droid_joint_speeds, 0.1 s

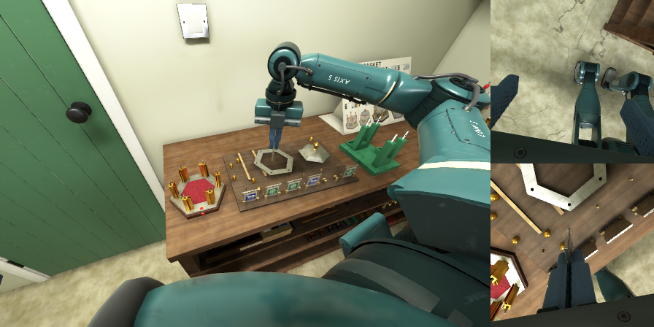R joints 92 66 -81 111 -86 100 85, 415 -312 176, -1 -1 -100, -64 -77 1, 2. L joints -8 130 21 133 126 -71 47, 304 262 233, 1 1 -100, 0 -100 -1, 110. Torso joints 372. Base. Head -29 43. Camera 101 -41 484, 63 -36 -69, -49 -87 0

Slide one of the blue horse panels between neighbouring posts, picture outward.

[-0.07, -0.74, -0.01, -0.35, -0.11, -0.05, -0.92, 1.00, 0.01, 0.00, 0.00, 0.01, 0.00, 0.00, 0.00, 0.00, 0.000, 0.000, 0.000, 0.00, 0.00, 0.00]
